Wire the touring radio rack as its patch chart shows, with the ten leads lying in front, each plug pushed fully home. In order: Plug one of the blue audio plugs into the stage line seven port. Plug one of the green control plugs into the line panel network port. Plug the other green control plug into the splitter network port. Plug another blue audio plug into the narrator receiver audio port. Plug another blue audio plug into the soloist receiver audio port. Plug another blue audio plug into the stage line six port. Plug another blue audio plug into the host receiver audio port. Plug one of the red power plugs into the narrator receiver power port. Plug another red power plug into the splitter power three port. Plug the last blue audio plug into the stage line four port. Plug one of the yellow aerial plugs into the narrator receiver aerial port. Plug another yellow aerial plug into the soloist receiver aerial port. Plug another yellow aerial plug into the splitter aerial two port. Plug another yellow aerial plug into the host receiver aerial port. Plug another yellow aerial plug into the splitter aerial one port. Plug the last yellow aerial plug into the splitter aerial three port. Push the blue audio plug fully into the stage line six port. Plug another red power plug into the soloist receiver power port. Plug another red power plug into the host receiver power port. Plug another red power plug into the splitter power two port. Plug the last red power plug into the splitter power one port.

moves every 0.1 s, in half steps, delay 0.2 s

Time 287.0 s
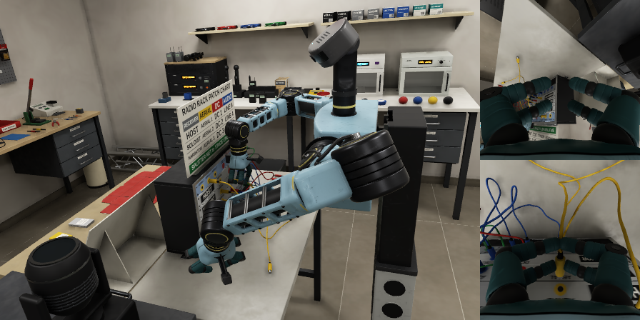C522 R490647555499600501464500407000t519495608i519506608m481512608r481488607e548584604 L475635428484584552404500471021t519518609i519481609m481481609r481519609e547553375

hold
hold
hold
hold
hold
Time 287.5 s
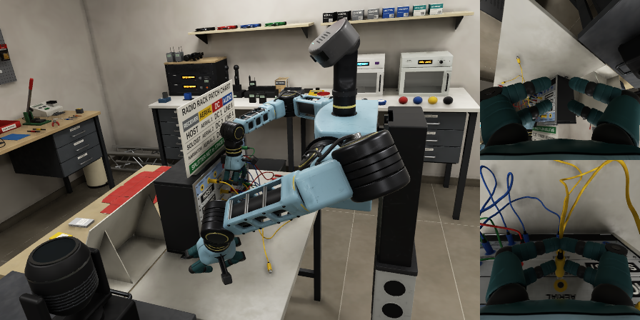C522 R487648556498600501464500407000t519495608i519506608m481512608r481488607e547584603 L475635428484584552404500471021t519518609i519481609m481481609r481519609e547553375

R493496505498496499500
R485494508498494499500
R479496509498494499500
R481498510
R485502508
R487504507
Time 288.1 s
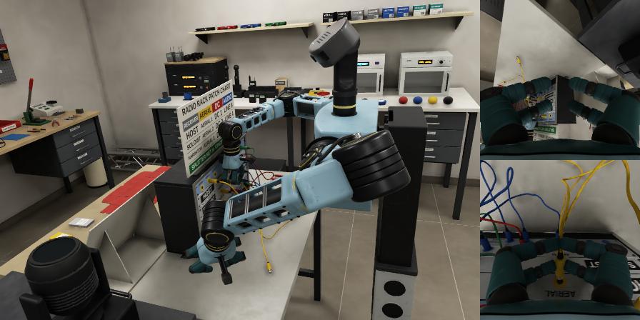C522 R484647557498600500467500406000t519495608i519506608m481512608r481488607e546585602 L475635428484584552404500471021t519518609i519481609m481481609r481519609e547553375

R488502505
R490500506
R489498508
R486498508
R482500508
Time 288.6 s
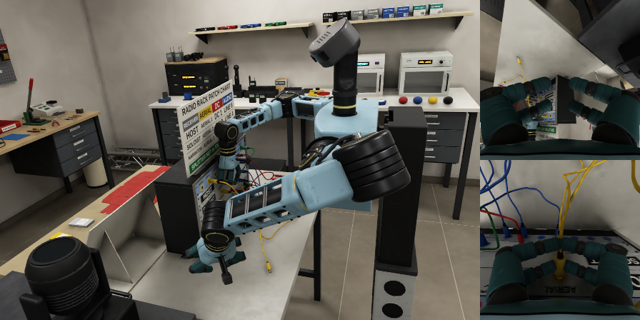C522 R481648558498600500467500406000t519495608i519506608m481512608r481488607e545585601 L475634428484584552404499471021t519518609i519481609m481481609r481519609e547553375

R482500508
R482500508
hold
hold
hold
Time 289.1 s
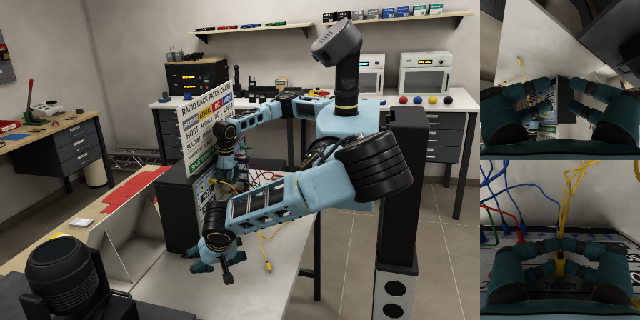C522 R479648558498600501467500405000t519495608i519506608m481512608r481488607e543585600 L475634428484584552404499471021t519518609i519481609m481481609r481519609e547553375

hold
hold
hold
hold
hold
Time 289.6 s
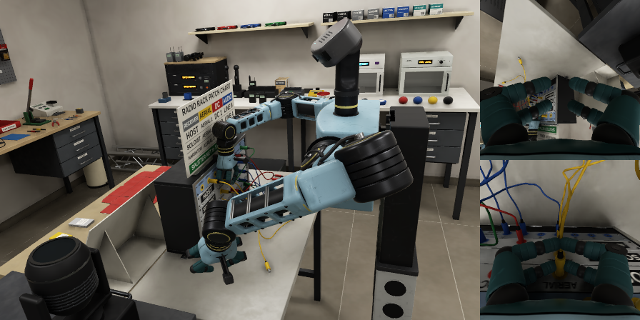C522 R479648558498600501467500405000t519495608i519506608m481512608r481488608e543585600 L476634428484584552404499471021t519518609i519481609m481481609r481519609e547553375

hold
hold
hold
R496500503
R502500501
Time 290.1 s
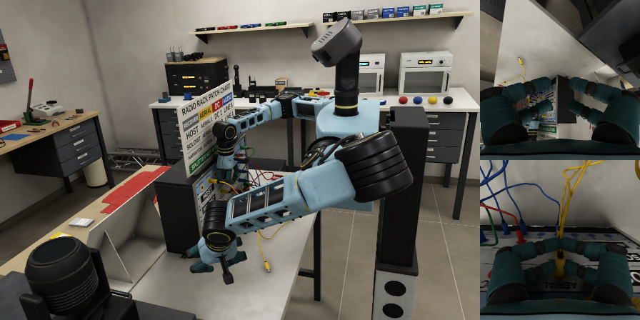C522 R479648558498600501467500405000t519495608i519506608m481512608r481488608e543585600 L476634428484584552404499471021t519518609i519481609m481481609r481519609e547553375

R504500500
R505498498
R505498498
hold
hold
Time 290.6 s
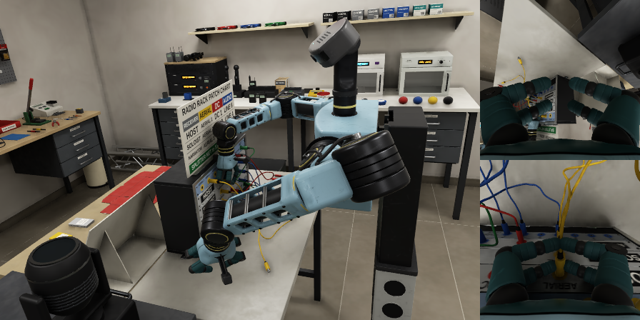C522 R480648558498600500467500406000t519495608i519506608m481512608r481488608e544585601 L475635428484584552404500471021t519518609i519481609m481481609r481519609e547553375

hold
hold
Ri500490492r500511493
Rt500502497i500495494m500493495r500507495
Rt500494500i500504499m500500499r500500499
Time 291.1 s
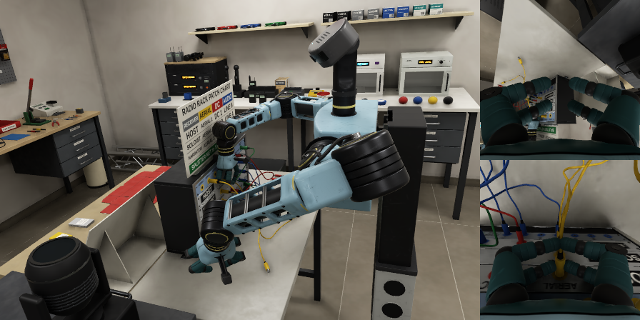C522 R480648558498600500467500406000t519495608i519506608m481512608r481488608e544585601 L475635428484584552404500471021t519518609i519481609m481481609r481519609e547553375

Rt500488501i500511501m500506501r500495501
Rt500488502i500512502r500494502
R504500500i500510501m500506501r500495501
Rt500497501i500504501m500503501
Ri500501500r500499500
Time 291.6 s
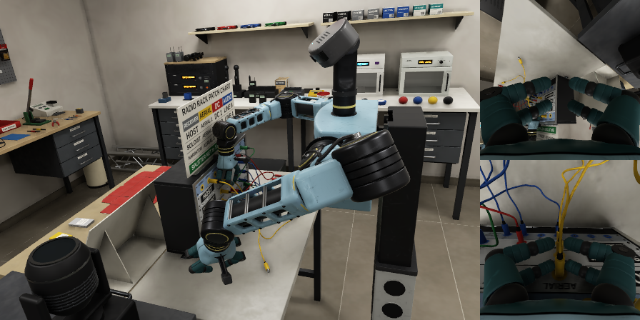C522 R480648558498600500467500406017t519483609i519516609m481517608r481483609e544585601 L475635428484584552404500471021t519518609i519481609m481481609r481519609e547553375

R502498501
R504490500
R510480499m500499500
R519466494
R529456488498498499500
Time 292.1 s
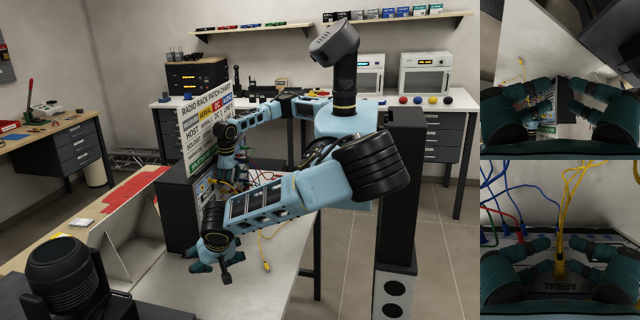C522 R480647558498600500467500406021t519481609i519519609m481519609r481481609e544585601 L475635428484584552404500471021t519518609i519481609m481481609r481519609e547553375

R549450472498490499500
R571452452499480497500e518472512
R591458429499466497500
R601470411500452496500
R590492406499434497500
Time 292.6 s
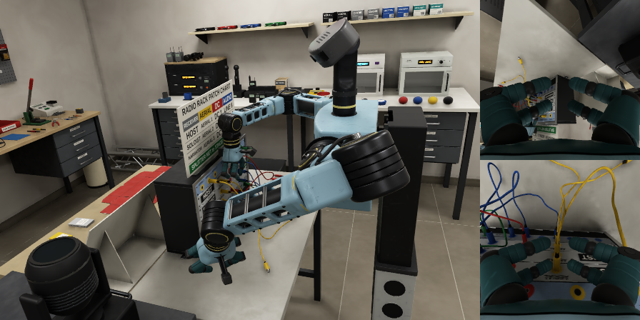C522 R489638552498600500474499403021t519481609i519519609m481518609r481481609e548580604 L475635428484584552404500471021t519518609i519481609m481481609r481519609e547553375

R571516407499418497500
R556538405499398497500
R549552401499384497500e444522456
R544556399499378497500e437522445
R540556401498382499500e439522437 Le501502498
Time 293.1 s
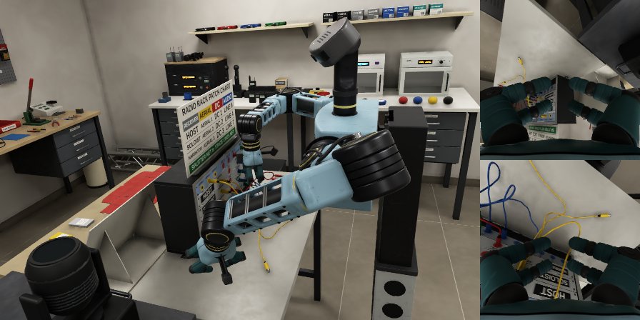C522 R505639532500600500530500405021t519481609i519519609m481518609r481481609e541582598 L475635428484584552404500471021t519518609i519481609m481481609r481519609e547553375

R529558409498396499500
R518566417497410501500
R505586412497416501500
R499606406497416501500
R494610403499420502500
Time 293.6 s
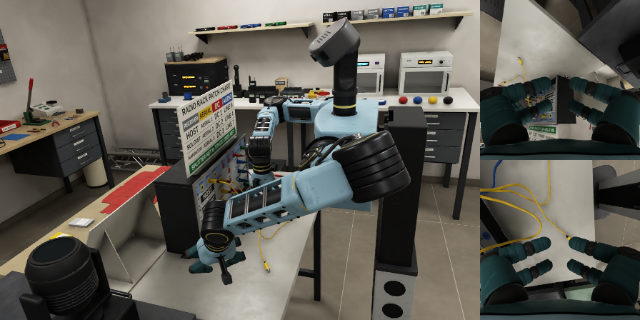C522 R511653512501600500589499455021t519481609i519519609m481518609r481481609e528588584 L475635428484584552404500471021t519518609i519481609m481481609r481519609e547553374

R494604410499426502500
R495582429498442504500
R498560449498458504500
R498536470496474503500
R498520483497484501500
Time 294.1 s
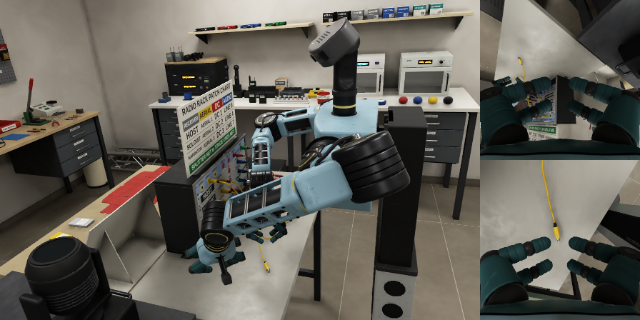C522 R510674493501600501600498507021t519481609i519519609m481518609r481481609e521599565 L475635428484584552404500471021t519518609i519481609m481481609r481519609e547553374

R499510493499492502500
R502506496
hold
R503500499
hold
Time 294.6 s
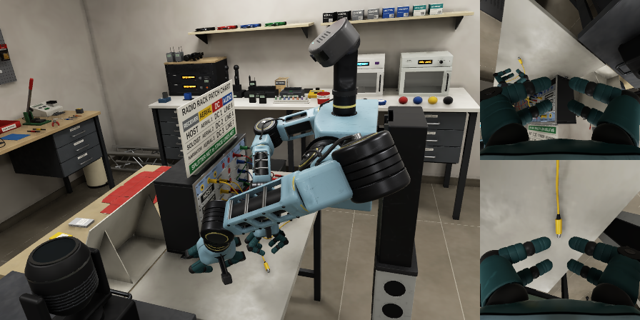C522 R509678490501600500598499517021t519481609i519519609m481518609r481481609e521600562 L475635428484584552404500471021t519518609i519481609m481481609r481519609e547553374

hold
R499518511
R497540523
R492566539
R490582547499500502500
R492580539e514530512
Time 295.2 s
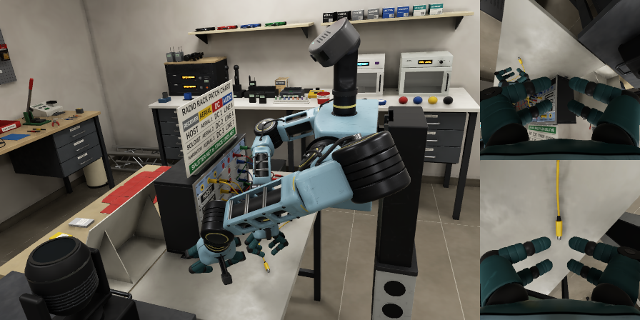C522 R509682492501600500599499517021t519481609i519519609m481518609r481481609e522603564 L475635428484584552404500471021t519518609i519481609m481481609r481519609e547553374

R497566526e510524503
R500542512
R503526504
R502514501
R502510501
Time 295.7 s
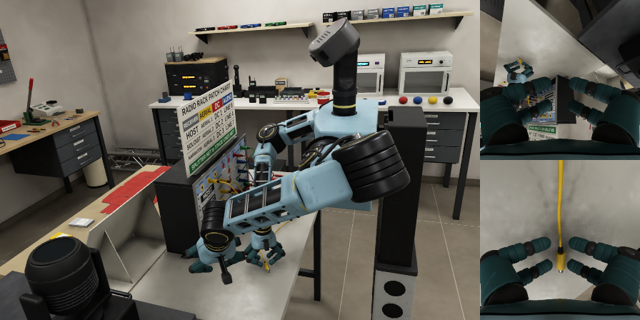C522 R507696498500600500599500517021t519481609i519519609m481518609r481481609e524608565 L475635428484584552404500471021t519518609i519481609m481481609r481519609e547553374

R502508501
R502506501
R504506502
Rm500501500
R504506502
Rt500500501
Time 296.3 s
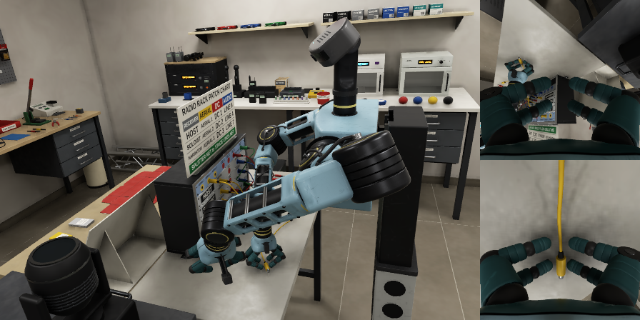C522 R507698498500600500599500517020t519482609i519518608m481518608r481482609e524608564 L475635428484584552404500471021t519518609i519481609m481481609r481519609e547553374

Ri500500501m500501501r500500501
Rt500500501
Rt500505501i500496501m500496501r500505501
hold
Rt500505500i500495500m500496500
Rt500505500i500495500m500495500r500505500
Rt500505500m500500501r500500501
Rt500504501i500496501
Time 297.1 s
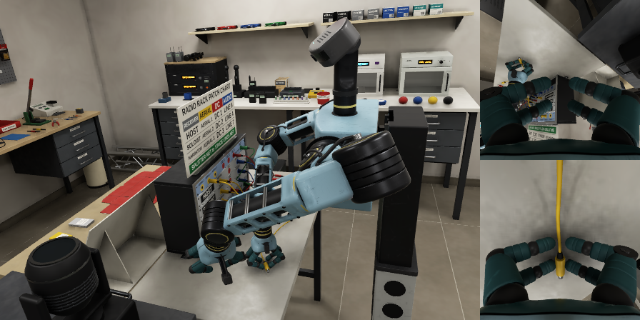C522 R507698498500600500599500517009t519488608i519513608m481514608r481487609e524608565 L475635428484584552404500471021t519518609i519481609m481481609r481519609e547553374

Rt500504501i500496501
Rt500504501i500496501
Rt500505500i500495500r500499500
Rt500501499i500497499m500497499r500503499
Rt500504496i500492494m500491495r500509495
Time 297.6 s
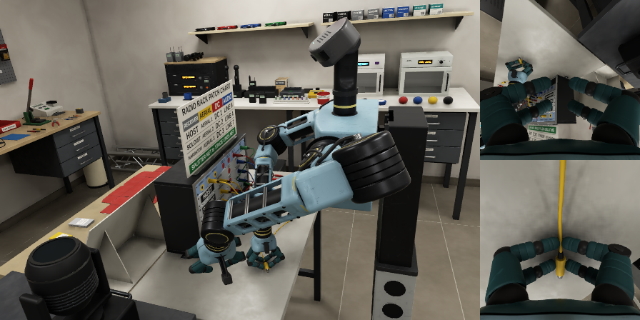C522 R507698498500600500599500517000t519493609i519510610m481514609r481486609e524608564 L475635428484584552404500471021t519518609i519481609m481481609r481519609e547553374

R504508502498500499500t500507493i500488490m500487491r500513491
R504500502t500508494i500487490m500487491r500513491
R504486502i500488491
R501464503500502500500
R499440502500506500500
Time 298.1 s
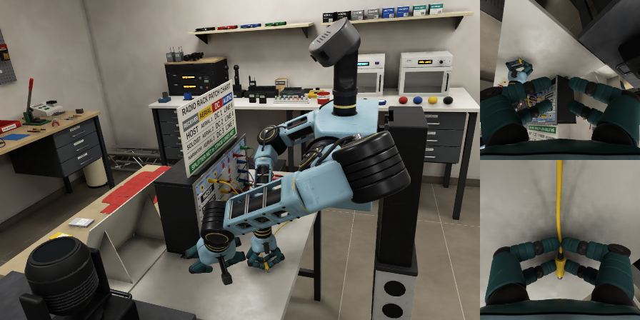C522 R507698498500600500598500517000t519493608i519509608m481512608r481489608e524608565 L475635428484584552404500471021t519518609i519481609m481481609r481519609e547553374

R488414505500526500500
R471388512500554500500
R461372517499582502500e495446529
R458366523501604503500e497442530
R463368523503618506500e498446524
